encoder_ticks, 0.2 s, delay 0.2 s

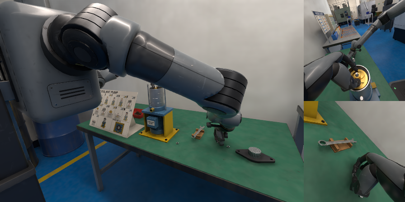R joints 39 53 -64 67 79 -25 -9, 639 -338 2, -1 0 -100, 90 43 -1, 1, tips 17 33 107, 25 57 109, 6 45 64, -13 42 57. L joints 55 20 -22 76 83 -98 -22, 581 13 307, -40 -9 -91, -21 98 0, 12, tips 17 -26 123, 25 -66 125, 6 -43 74, -13 -40 65. Torso joints 681. Base. Camera -94 -499 456, 74 61 -27, 62 -78 -8
2491,2655,1318,2816,2946,1768,1946,1,17,33,107,25,57,109,6,45,64,-13,42,57,2675,2279,1801,2908,2991,929,1792,12,17,-26,123,25,-66,125,6,-43,74,-13,-40,65,681,0,0,2048

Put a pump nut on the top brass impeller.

2509,2744,1364,2926,3031,1686,1853,0,18,40,105,24,50,105,6,45,64,-13,41,57,2672,2279,1790,3038,2934,959,1961,11,17,-27,123,25,-66,125,6,-44,75,-13,-41,66,681,0,0,2048
